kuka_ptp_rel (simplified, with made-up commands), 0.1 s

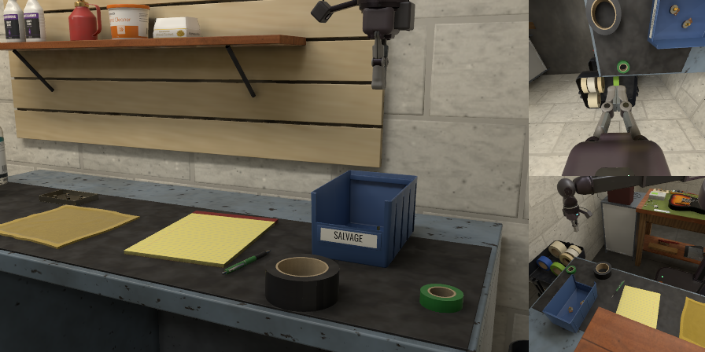R joints -46 215 215 0 -90 46, 678 657 332, 0 0 -100, 0 100 0, 0. Torso joints 926. Camera 877 -111 359, -44 88 -21, 90 45 0

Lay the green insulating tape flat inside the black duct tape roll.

PTP_REL {A1 0.85, A2 9.8, A3 9.8, A4 0.01, A5 0.00, A6 -0.85}
